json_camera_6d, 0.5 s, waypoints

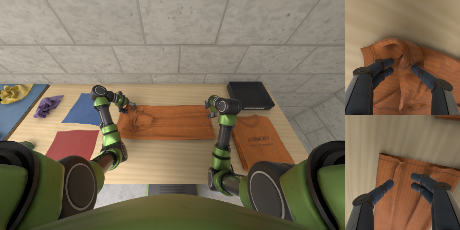R 232 -24 749, 0 34 94, 31 89 -32, 36, tips 0 -27 146, 12 26 147, -12 25 147. L -311 -37 836, 15 44 88, 97 -26 -3, 37, tips 0 28 146, 12 -26 147, -12 -26 147. Base. Head 0 58. Camera 721, 0 -53 -85
{"right": {"position": [0.232, -0.024, 0.749], "rotation": [0.950, -0.292, 0.107, 0.311, 0.893, -0.324], "gripper": 0.036, "thumb": [0.000, -0.027, 0.146], "index": [0.012, 0.026, 0.147], "middle": [-0.012, 0.025, 0.147]}, "left": {"position": [-0.311, -0.037, 0.836], "rotation": [-0.215, -0.857, 0.468, 0.966, -0.258, -0.030], "gripper": 0.037, "thumb": [0.000, 0.028, 0.146], "index": [0.012, -0.026, 0.147], "middle": [-0.012, -0.026, 0.147]}, "base": [0.000, 0.000, 0.000], "head": [0.000, 1.011]}

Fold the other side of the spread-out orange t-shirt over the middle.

{"right": {"position": [0.232, -0.024, 0.749], "rotation": [0.953, -0.285, 0.101, 0.303, 0.898, -0.319], "gripper": 0.035, "thumb": [0.000, -0.026, 0.146], "index": [0.012, 0.025, 0.147], "middle": [-0.012, 0.026, 0.147]}, "left": {"position": [-0.313, -0.037, 0.836], "rotation": [-0.210, -0.859, 0.468, 0.966, -0.255, -0.034], "gripper": 0.000, "thumb": [0.000, -0.001, 0.135], "index": [0.012, -0.001, 0.139], "middle": [-0.012, -0.001, 0.139]}, "base": [-0.001, 0.000, 0.000], "head": [0.000, 1.012]}
